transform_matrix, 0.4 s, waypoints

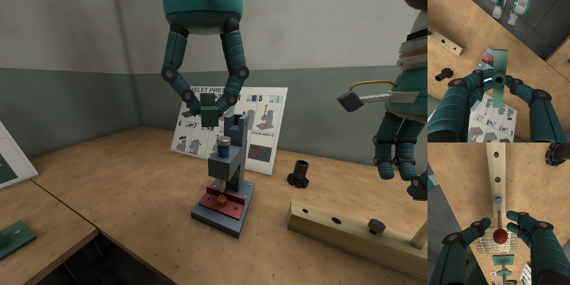R 408 -219 158, -5 -19 -98, 97 -26 0, 26, tips 0 -22 145, 12 21 147, -12 22 147. L 400 67 253, 0 -2 -100, -30 95 -2, 14, tips 0 16 145, 12 -15 146, -12 -15 146. Base. Head 11 23. Camera 194 18 282, 90 17 -39, 19 -98 0
right matrix: 0.254 0.966 -0.047 0.408 0.947 -0.258 -0.194 -0.219 -0.199 0.004 -0.980 0.158; gripper: 0.026; thumb: 0.000 -0.022 0.145; index: 0.012 0.021 0.147; middle: -0.012 0.022 0.147
left matrix: -0.954 -0.300 0.001 0.400 -0.300 0.954 -0.021 0.067 0.006 -0.020 -1.000 0.253; gripper: 0.014; thumb: 0.000 0.016 0.145; index: 0.012 -0.015 0.146; middle: -0.012 -0.015 0.146
base: 0.000 0.000 0.000
head: 0.191 0.401

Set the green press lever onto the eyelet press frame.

right matrix: 0.250 0.967 -0.047 0.408 0.947 -0.254 -0.194 -0.219 -0.200 0.004 -0.980 0.158; gripper: 0.027
left matrix: -1.000 -0.006 0.007 0.415 -0.007 0.999 -0.031 0.035 -0.007 -0.031 -0.999 0.225; gripper: 0.001; thumb: 0.000 -0.005 0.134; index: 0.012 0.005 0.137; middle: -0.012 0.004 0.138
